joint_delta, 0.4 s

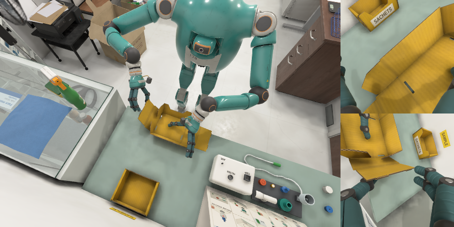R joints 42 68 -25 125 53 -58 65, 527 -204 968, 67 38 -64, 74 -25 63, 70, tips 0 -46 145, 12 41 146, -12 41 146. L joints 57 29 -41 96 -155 60 -82, 618 6 888, 70 -39 -61, -66 -67 -33, 126, tips 0 102 125, 12 -101 130, -12 -101 130. Torso joints 461. Base. Camera 847 41 1651, -42 -13 -90, -31 95 1

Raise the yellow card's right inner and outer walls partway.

R593438454497468423548498t500503500i500500500m500500500 L495492485495452501505500t500497503i500499499m500499499
